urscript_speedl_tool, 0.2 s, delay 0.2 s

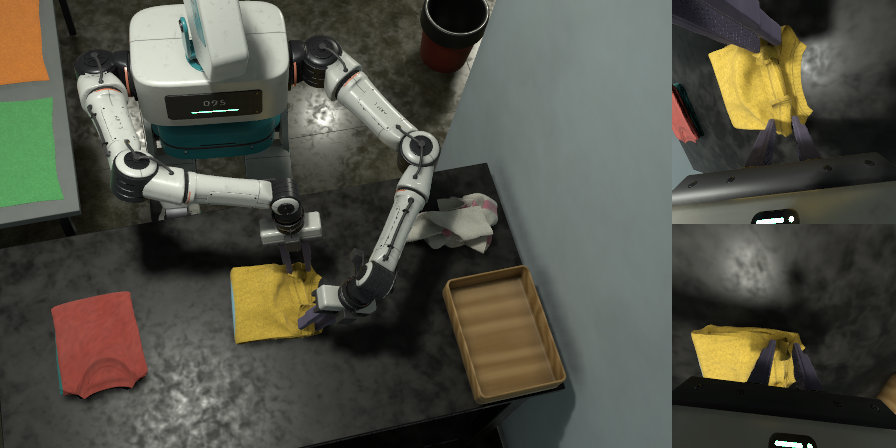R 52 1840 761, 15 97 -19, 98 -13 13, 31. L 81 1842 625, -45 89 -6, 88 46 11, 31. Base. Camera 1882, 7 90 43, 100 -7 0

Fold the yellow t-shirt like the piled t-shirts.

speedl(in_tool([0.000, 0.045, 0.001, -0.19, 0.00, 0.03]), a=5) # right
rq_move(193) # right
speedl(in_tool([0.000, 0.043, -0.017, -0.35, -0.01, 0.00]), a=5) # left
rq_move(194) # left
set_base([0.000, 0.000, 0.00])
